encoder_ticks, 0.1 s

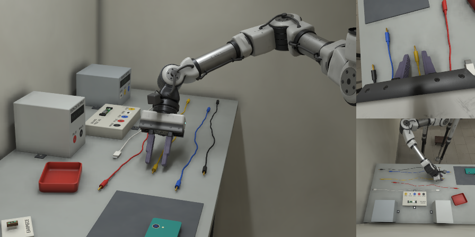R joints 56 99 -109 106 -47 51 -74, 697 90 24, -11 61 -78, 98 19 1, 30. Torso joints 649. Camera 303 1064 524, 31 -89 -34, -93 -35 6
2679,3169,811,3250,1513,2630,1212,30,649

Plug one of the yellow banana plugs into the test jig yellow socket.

2677,3163,804,3249,1507,2623,1211,30,649
